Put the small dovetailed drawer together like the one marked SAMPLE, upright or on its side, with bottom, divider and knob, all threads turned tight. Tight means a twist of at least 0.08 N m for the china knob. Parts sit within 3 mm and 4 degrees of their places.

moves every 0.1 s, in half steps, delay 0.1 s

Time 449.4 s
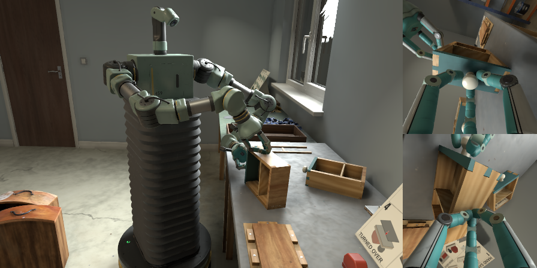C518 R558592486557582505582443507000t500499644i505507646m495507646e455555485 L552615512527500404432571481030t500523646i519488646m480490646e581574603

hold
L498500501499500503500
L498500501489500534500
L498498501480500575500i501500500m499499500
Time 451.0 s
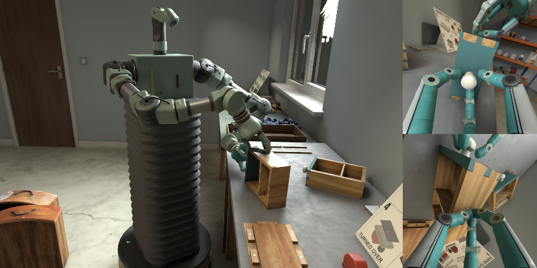C518 R558592486557582505582443507000t500499644i505507646m495507646e455555485 L551615512527499404432429481036t500526646i523487647m477487647e577580613

Lt500496500i496503500m505502500
hold
Lt500496500i496503500m505502500
Li498501500m502501500
Lt500498499i496502498m504503498
Lt500495498i491505496m509505496
Lt500491496i486508493m514508493
hold
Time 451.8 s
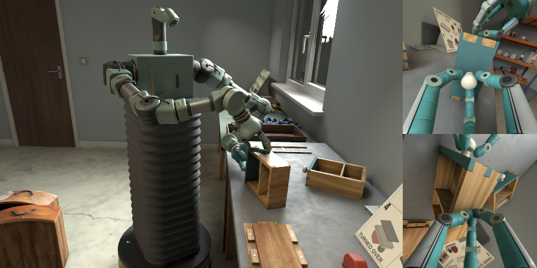C518 R558592486557582505582443507000t500499644i505507646m495507646e455555485 L552615512527499404432429481025t500520645i519490646m482490646e577580613

L498498501504500494500
L498498501507500477500
L498498501512500459500
L498498501513500448500
Rt500522484 L498498501515500442500m514505493
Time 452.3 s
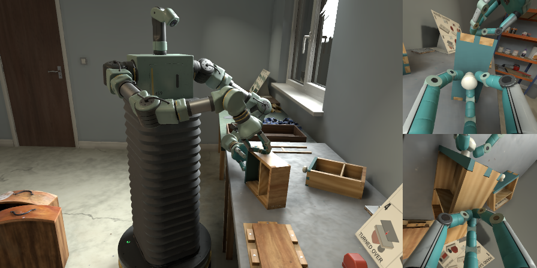C518 R558592486557582505582443507000t500499644i505507646m495507646e455555485 L552615512527500404425437479024t500519645i518489646m482491646e578580612

L498498501515500442500
L498498501516500440500i491511494m515501494
L496498502516500440500
L497498503514500445500e505488482
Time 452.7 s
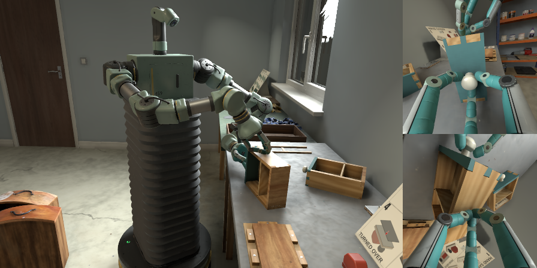C518 R558592486557582505582443507000t500499644i505507646m495507646e455555485 L552615512527500404409466475024t500519645i516487646m481494646e578579611

L497498503511500457500i492513494m516499494
L499496503507500468500
L497496503506500475500i493515494m517496494
L497496503505500478500
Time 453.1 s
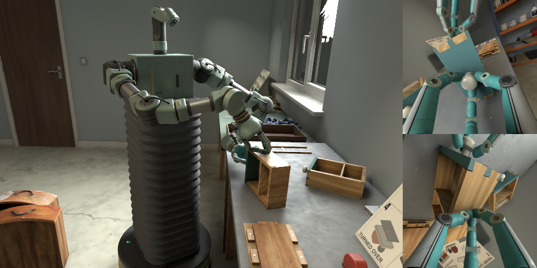C518 R558592486557582505582443507000t500499644i505507646m495507646e455555485 L552615512527500404404493473023t500519645i516487646m482494646e579577609

L497496503506500480500i494515494
L498496505506500480500i492511494m514501494
L496496506506500480500
L496498506506500480500i492508495m511504494
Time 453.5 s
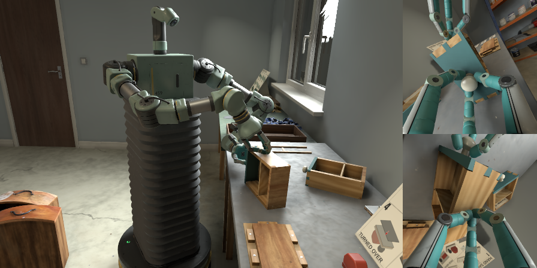C518 R558592487557582505582443507000t500499644i505507646m495507646e455555485 L552615511527500404404505473020t500518645i517492645m485489645e579577608

L496498506504500480500i492507495
L496498506504500480500
L497498508504500480500i492505496m512504494
L497498508507498477500m512504494
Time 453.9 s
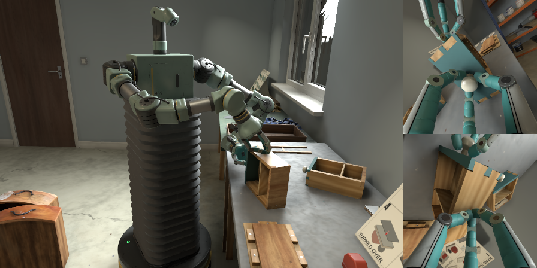C518 R558592487557582505582443507000t500499644i505507646m495507646e455555485 L552615511527500404405517474020t500518644i516493645m484490645e580576607

L497498508510498465500m512504494
L496498506513500452500
L496498506514500445500
L497498508514500449500i493505496
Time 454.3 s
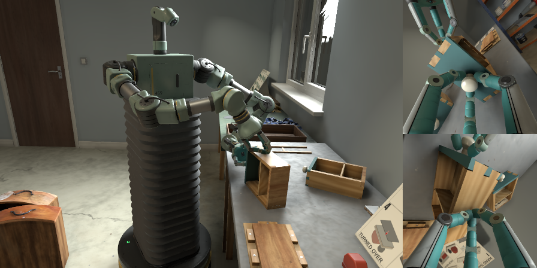C518 R558592487557582505582443507000t500499644i505507646m495507646e455555485 L552615511527500404411538475019t500517644i515492645m483492645e580576606

L497498508510500465500
Li494506496
Lm513502494
hold
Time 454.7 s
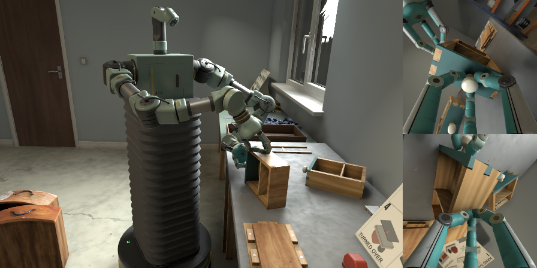C518 R558592487557582505582443507000t500499644i505507646m495507646e455555485 L552615511527500404420555478019t500517644i514492645m483492645e580575605

hold
L498498501
hold
Li495505497
hold
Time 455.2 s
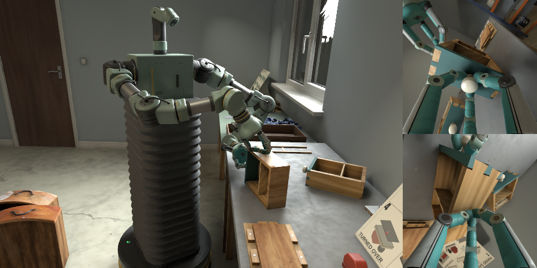C518 R558592487557582505582443507000t500499644i505507646m495507646e455555485 L552615511527500404420556478017t500517644i515493644m485491645e580575604

Li494504497
L498498501i494503497m511503495
Rt500521484i470479471
Lm511504495
Rt500520484i470480471m530479471 Lm510504495
Ri471480472 L498498501500500500500
Rt500519484i471481472m530480471
Rm529481471 Lt499496498i494502497
Rt500518484i472482472 Lt499496498
Rt500519485i471481473 Lt500497499i495501498m507503497
Rt500520485i471481473m530480472 L497496508t500499500i499501500m502501500
R496512500t500520486i471480473 L496496511t500501500i501500500m499500500
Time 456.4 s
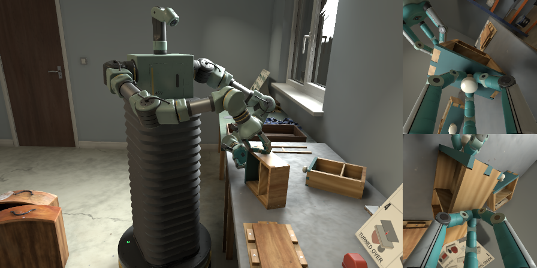C518 R558593487557582505582443507000t500499642i505507645m495507645e455555485 L552615511527500404420556478017t500516644i515493644m486491645e580575604

Rt500494504i501498502m499497502 L496496511t500502500i502499500m498499500
Rt500495504i500497502m500496502 Lt500503499i503498499m498498499
Rt500496504 Lt500503500i503498500m498498499
Rt500496501i497495497m503494497
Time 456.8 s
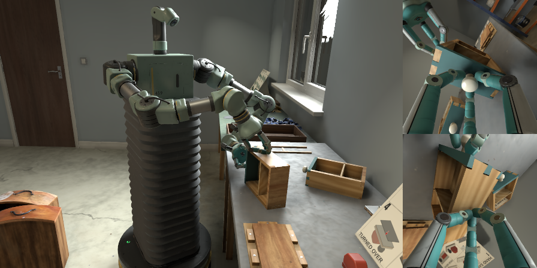C518 R558592487557582505582443507000t500498644i507508648m494508648e455555485 L551615512527500404420556478025t500520644i518492645m481489646e580575605

Rt500507495i483486487m517486487 Lt500501500i501499500
R497514499t500517488i471479475m529479474 L498498501498500510500m501500499
R496512500t500521486i468477470m533477469 L498496501488500545500
L498496501477500583500m502501499
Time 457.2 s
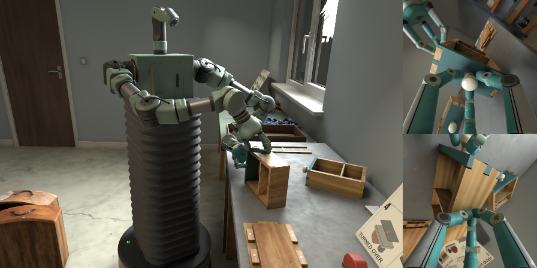C518 R558592487557582505582443507000t500499643i506507646m495507646e455555485 L552615512527500404417550477028t500522644i520491645m480488645e580575606

Ri469478471m531478470 L498498501470500611500
R496514500 L498498501467500623500e489518525
L498498501466500628500
Ri469478471 L498498501466500628500
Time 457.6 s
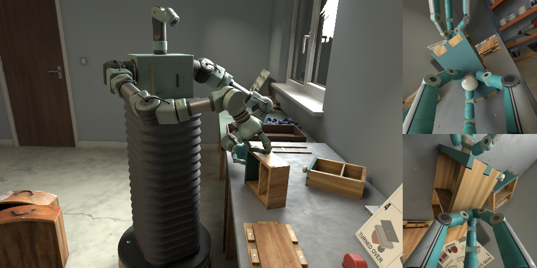C518 R558592487557582505582443507000t500499643i505507646m495507646e455555485 L552615512527500404405485474028t500522644i520491645m481488645e579578610

L497498499466500628500m502502499
L497498499466500628500e489518523
Rt500514491i475482480m525481479 L498498501466500628500t500499500i499501500
Rt500508495i482486487m518486487 L498498501466500628500
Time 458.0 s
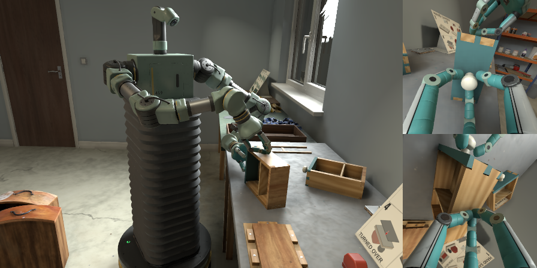C518 R558592487557582505581442507000t500499643i505507646m495507646e455555485 L552615512527500404434428481028t500522644i520491645m481488645e577581614

Rt500501499i490491494m510491494 L498498501466500628500i498501500m501502500e488516521
Rt500496501i498495498m502494498 L498498501466500628500i497500499
Rt500506496i485487489m516487488 L498498501465500629500
Rt500516489i473481477m527480476 L498498501465500629500i496500499
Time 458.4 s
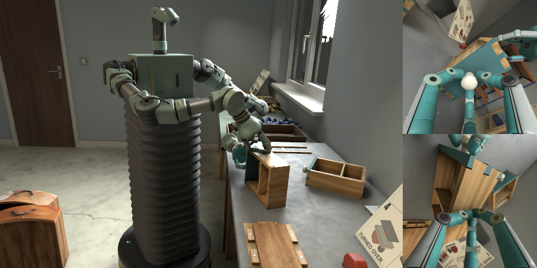C518 R558592487557582505581442507000t500498643i506507647m495508647e455555485 L552615512527500404508400502027t500521644i520491645m482489645e574584619

Rt500520486i469478471m531478470 L498498501466500628500e483518521
L496498502466500628500
Rm531478470 L496496500466500628500t500499499
L496498500468500618500i496500498e483518516
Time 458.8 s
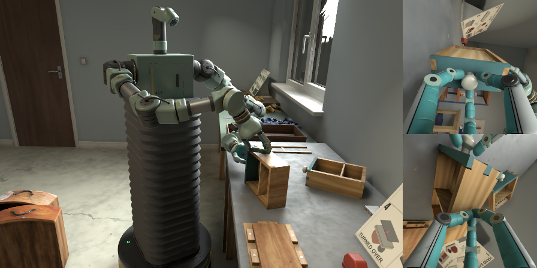C518 R558592487557582505581442507000t500499642i505507646m495507646e455555485 L552615512527500404565426518027t500522645i520491645m482489645e572586622

Rt500519487i469478471 L498498501477500583500
L498498501488500545500t500498499m500499500
hold
Rt500516489i472480475m528480475 Lt500497499
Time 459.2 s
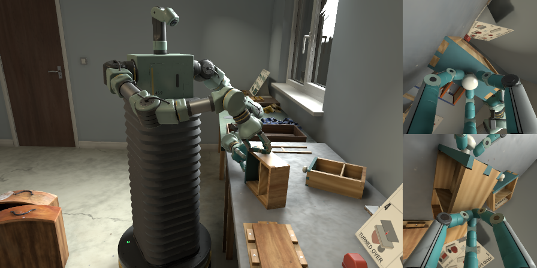C518 R558592487557582505581442507000t500500642i505507646m495507646e455555485 L552615512527500404590465525027t500522644i519491645m482489645e570589624

Rt500510493i479484483m521484483
Rt500504497i486489490m514488490 Lt500502502i500496501m497499502
Rt500497501i495493497m505493497 Lt500505503i502496502m501501502
Rt500496501i498495498m502495498 Lt500505502i503497502
Rt500502499i491491494m509491494 Lt500501501i502499501m500501500
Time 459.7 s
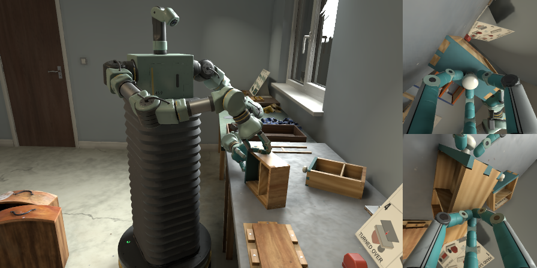C518 R558592487557582505581442507000t500497643i506507647m494508647e455555485 L551615512527500404591466525032t500525647i521487646m481489647e570589624

Rt500512493i479484483m522484482 Lt500494498i495504498m505503497
Rt500520487i469478471m531478470 Lt500496500i497502500m502501500
Rt500520486 Lt500495500i497502500
Rt500519487 Lt500501500i500500501m501500500
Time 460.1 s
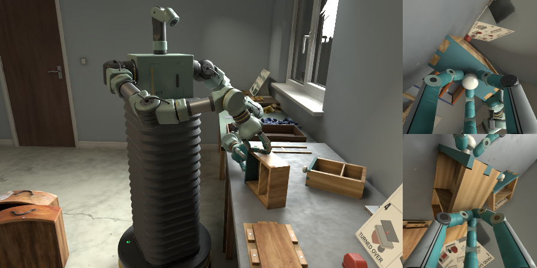C518 R558592487557582505582443507000t500500642i506507646m495508646e455555485 L551615512527500404591466525027t500522646i519489646m483490647e570589624

Rm531478471 Lt500496498i495503498m506504497
Lt500492496i489506494m511507493
Rt500519487i469478471m531477470 Li490506495
L498498501502500490500t500494498i492504496m508505496
L498498501507500472500t500494498i492505496m508505496
Rt500513491i475482479m525481479 L499498503511500457500t500493497i490505495m510506495
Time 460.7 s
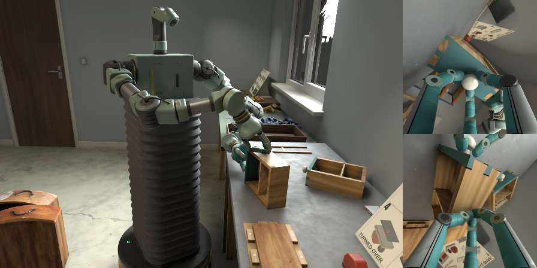C518 R558592487557582505581442507000t500500642i506507646m495508646e455555485 L552615512527500404590465525023t500521645i517490645m485491645e570589624

Rt500507496i482486487m518486487 L499498503512500450500t500492497i490506495
Rt500500499i490491494m510490494 L497496503513500448500i491507495m512505494
Rt500495502i498495498m502495498 L497498503515500447500i492508496m511504495
Ri498495498 L497498503515500447500i493509495m511502495
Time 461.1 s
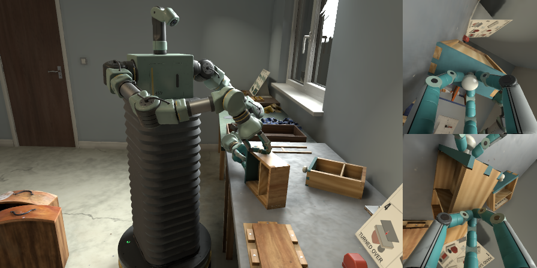C518 R558592487557582505581442507000t500499643i506508646m495508647e455555485 L552615511527500404579443522021t500519645i515489645m485493645e571588623

Rt500506496i485487489m515487488 L498498505514500445500
Rt500516489i473481477m527480476 L498498505513500452500i494510495e510490489
R496512500t500520486i469478471m531478470 L499498507509500463500i494511495m509500496
R496512500t500519487 L499498507507500472500i495512495m509499496
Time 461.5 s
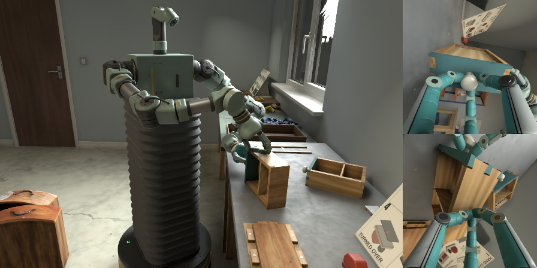C518 R558592487557582505582443507000t500499642i506507646m495507646e455555485 L551615511527500404557419516018t500518645i514488645m487495644e572586621

Rm530478471 L499498507505500478500
L499498507506500480500
Rt500495505i499495501m501495501 L499498507506500480500i494511495
Ri498495501m501494501 L497498508506500480500t500496498m508500497
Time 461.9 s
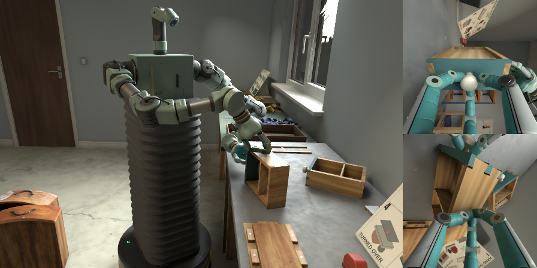C518 R558592487557582505582443507000t500500642i506507646m495508646e455555485 L552615511527500404548413514017t500517645i515490645m488494644e573586620

Rt500497504 L496498506504500480500m508499497
Rt500502499i490490493m510489492 L496498506505500482500i495511495
Rt500513492i477483482m524482481 L498498505505500482500i495512495
R497514499t500521484i467477468m534476467 L499498507504500480500
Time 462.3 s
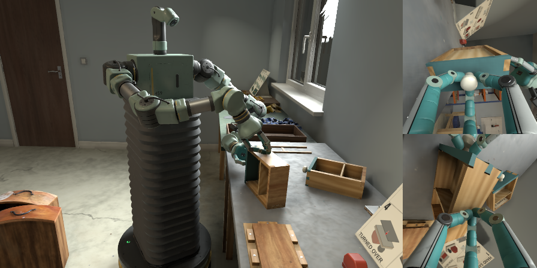C518 R558592487557582505581442507000t500499644i507508648m494508649e455555485 L552615511527500404539409511017t500518645i515490645m489493644e573586620

Rt500522484i467477468m534476467 L499498507506498480500
R496512500t500521485 L498496505506498480500
L496496506506500480500m505502497
L496496506504500480500i494509495
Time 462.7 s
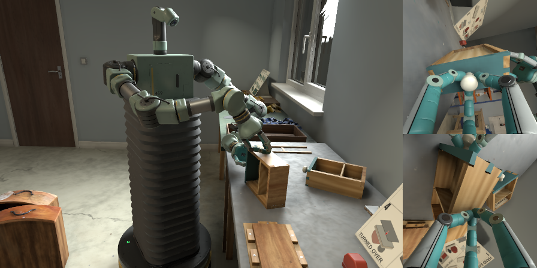C518 R558592487557582505582443507000t500500643i506507647m495508648e455555485 L552615511527500404528404508016t500517644i516492645m490491644e573585620

L496496506504500480500
L498496505505500482500
L498496505504500480500
Rt500517488i471479473m529478472 L498496505506500475500m505502498
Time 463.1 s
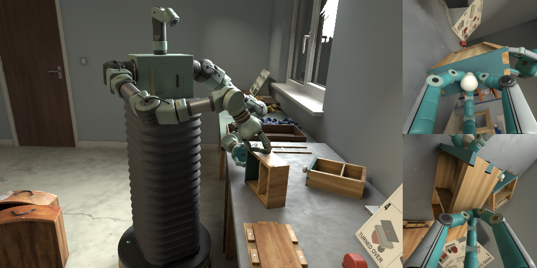C518 R558592487557582505582443507000t500500643i506507647m495508648e455555485 L552615511527500404520402506016t500517644i516492644m489492644e574585619

Rt500511493i477483482m523482481 L496496506509500463500i493509495e506492489
Rt500504496i485488489m515487488 L496496506509500463500
Rt500498500i493493495m507492495
Rt500496501i497495497m504494497 Lt500495498i494511495
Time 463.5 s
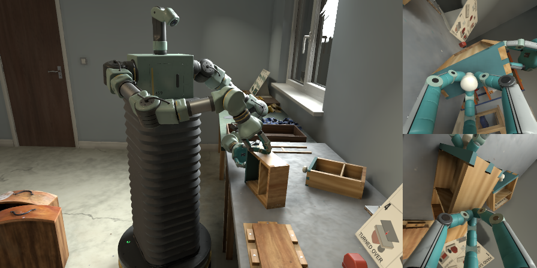C518 R558592487557582505582443507000t500499643i506507647m495508648e455555485 L552615511527500404504400501016t500517644i515491645m489493644e574584618

Rm503494497 Lm505500498
Rt500508495i483487488m517486487
Rt500517489i472481476m528480475
Rt500521485i468478469m532477468 L498498501500500500500
Rt500520486i468478470m532477469 Li494512494
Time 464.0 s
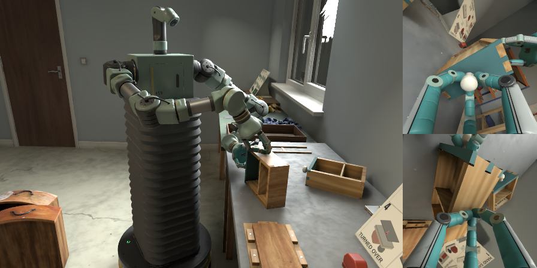C518 R558592486557582505582443507000t500500642i506507646m496508647e455555485 L552615511526500404500400500016t500517645i515491645m489493644e575584618

hold
Rt500519487
L498498501500500500500
Rt500520487i468478470m532476469
Rt500519486m532477469
Rt500518486i469479470m531477469
Rt500517486i470479471m531478470 Li493508495m504500498
Rt500511491i476483480m524482479 L497496503t500498499i497505498m502500499
Rt500505496i483487488m517486487 L496494506501498497500t500501500i501500500m499500500
R496512502t500499500i491492495m509491494 Lt500502500i502499500m498499500
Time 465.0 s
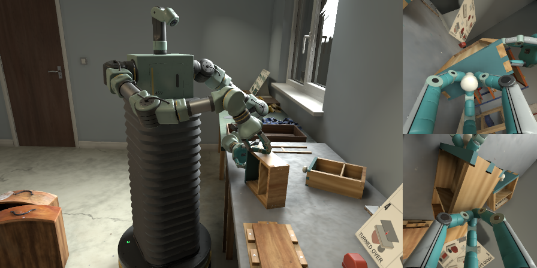C518 R558592486557582505582443507000t500500642i506507646m496508647e455555485 L552615511526500404500400500016t500518645i515491645m489493644e575584618

Rt500495502i498496499m502495498 Lt500503500i503499500m497498500
Lt500504500i503499500m497498500
Rt500498501i496494497m504493497 Lt500503500
Rt500509495i483487487m518485486 Li502500499m498499500
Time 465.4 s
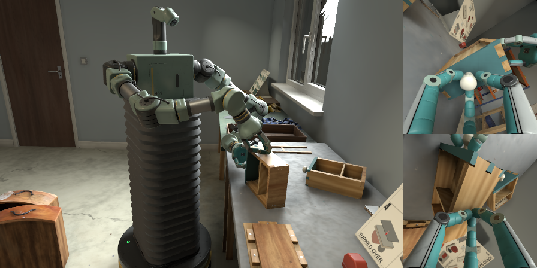C518 R558592486557582505582443507000t500497642i506508647m494508647e455555485 L552615512527500404499400500026t500522645i519488645m485491645e575584618

Rt500518489i472480475m529479474
Rt500521486i469478470m532477469 L498498501492500530500
L498496501481500573500
Rt500519487i469478471m532477470 L498498501470500611500i499500500
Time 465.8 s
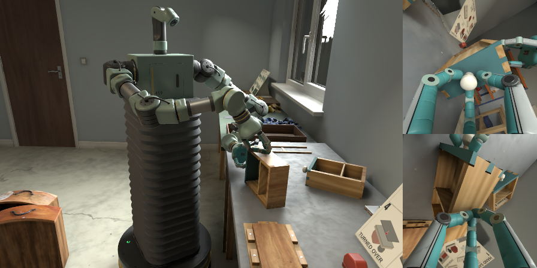C518 R558592486557582505582443507000t500500642i506507646m495507647e455555485 L552615512527500404507400502027t500522645i521489645m484490645e574584618

L498498501465500630500e483518521
L498498501463500636500
Rt500519487i468478470m532477469 L497496499462500638500m498499500
Rm532476469 L497498499471500608500t500502501i500500501m496498501
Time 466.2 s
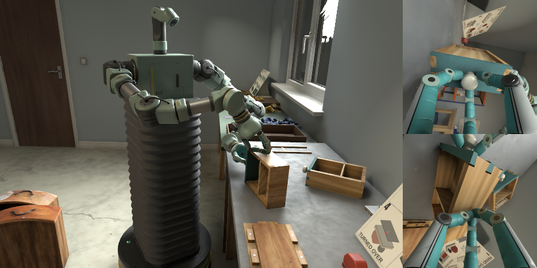C518 R558592486557582504582443507000t500500642i506507646m496508647e455555485 L552615512527500404570431520027t500522645i520488645m484490645e572587622

Rt500515490i472480476m528479475 L498498501482500566500
Rt500509494i479484484m522483483
Rt500503498i486489491m514488490
Rt500497502i495493497m506493497
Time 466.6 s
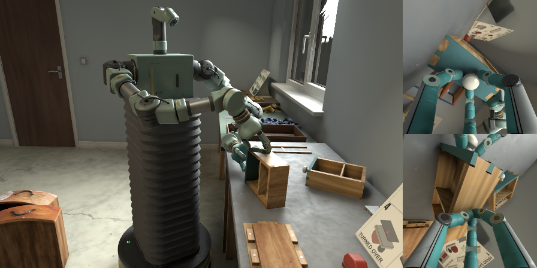C518 R558592486557582504582443507000t500500642i506508647m495508647e455555485 L551615512527500404590465525031t500524646i520488646m480488645e569589625

Rt500496502i497494498m503494498 Li501500500
Rt500496501i497494498 Lt500497501i498501501m502501501
Rt500504498i489490492m512489492
Rt500514492i477483481m524482480 Lt500497501m502502501
Rt500521485i468478469m532477468 Lt500499500i499500500m500501500
Lt500497498i496502498m504503498
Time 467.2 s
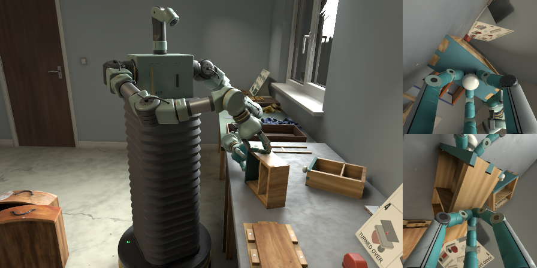C518 R558592487557582505582443507000t500499643i506507647m495508647e455555485 L552615512527500404590465525027t500522647i519489647m482489647e569589625

Rt500519486i468478470m532477469 L497498499t500493497i491505496m509505496
Rt500519487 Lt500490496i488507494m512507494
Lt500491496m509505495
Lt500490496i490506495m509505496
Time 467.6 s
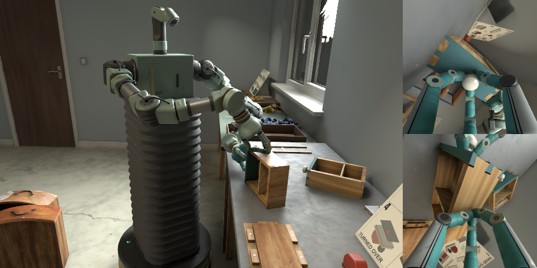C518 R558592487557582505582443507000t500500642i506507646m496508647e455555485 L552615512527500404590465526019t500520646i515491645m486492644e569589625

Rt500519487i468478470m532476469 Lt500490496
Rt500515489i472480475m528479474 L496498502501500497500i491507495
Rt500509494i478484484m522483483
Rt500503498i486489491m514488490
Rt500497501i495494497m505493496
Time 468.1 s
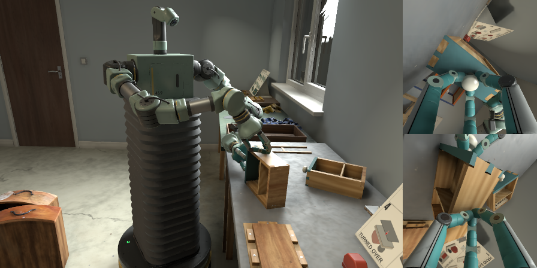C518 R558592487557582505582443507000t500499642i506507647m495508647e455555485 L552615512527500404590464526017t500519645i514491645m487493644e569589625

Rt500496502i497495498m503494498
Lt500492497i492507496m506504497
Rt500504498i489490493m512489492 Li493506496m505504497
Rt500514492i477483481m524482480 Lt500497499i497503499m502502499
Rt500521485i468478469m532477468 Lt500501500i500499500m500499500
Rt500520486i468478470 Lt500502500i502499500m499499500
Rm532477469 Lt500503500i503498500m498498500
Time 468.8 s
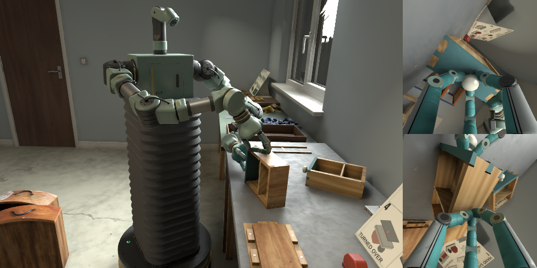C518 R558592487557582505582443507000t500500642i506507646m496508647e455555485 L552615512527500404590464525020t500521646i515490645m486492645e569589625

Rt500519487 Lt500503500i503498500m497498500
L497498503t500503500i503498500m497498500
Ri468478470m532476469
Rt500519487
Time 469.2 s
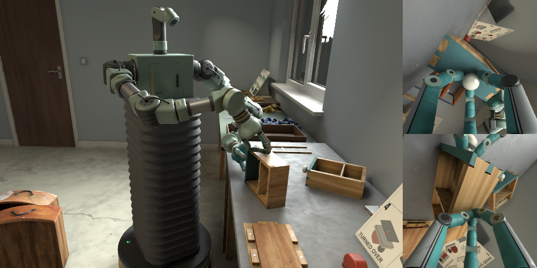C518 R558592487557582505582443507000t500501642i506507646m496508647e455555485 L551615512527500404590464525027t500524646i518488645m483490645e569589625

Rt500515490i472480476m528479475 Li502499501m496498501
Rt500509494i478484484m522483483 Lt500501500i503499501m495497501
Rt500503498i486489491m514487490 L499498498499500503500i503499501
Rt500496501i494494497m505492496 Lt500502500m497498501
Rt500495502i497495498m503494498 L497498499500500504500i502499501m498499501
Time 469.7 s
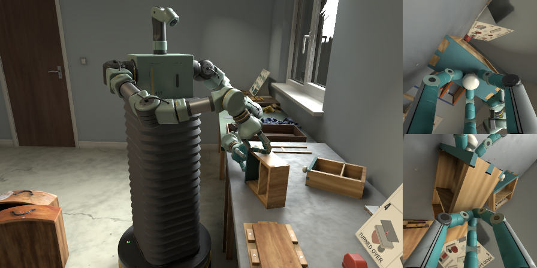C518 R558592487557582505582443507000t500499643i506508647m495508647e455555485 L551615512527500404590465525034t500525646i521487646m479488646e569589625

L498498501
Rt500504498i489490492m512489491 Li501500500
Rt500514492i476483481m524482480
Rt500521485i468478469m532477468 Lt500500501
Rt500520486i468478470
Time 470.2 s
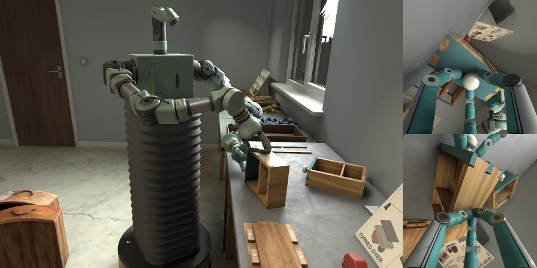C518 R558592487557582505582443507000t500499642i506507647m495508647e455555485 L552615512527500404591466525036t500527646i522487646m478487647e569589625

Rm532477469
Lt500495500i496502500m504502500
Rt500519487i468478470 Lt500494500
Rm532476469 Lt500494500i496502500m504503500
Lt500498500i498501500m502501500
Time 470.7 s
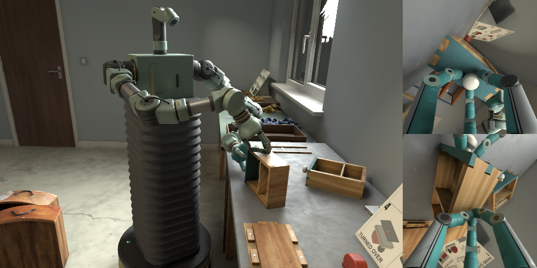C518 R558592487557582505582443507000t500500642i506507646m496508647e455555485 L552615512527500404591466525031t500523647i520488646m480488647e569589625

Rt500515490i472480475m528479474 Lt500497498i497502498m504502498
Rt500509494i478484483m522483482 Lt500493496i492505496m508505496
Rt500503498i486489491m514488490 L497498499503500488500t500489495i488507494m512507494e507494490
Rt500497501i494494497m505493496 L497498499511500453500m510506495
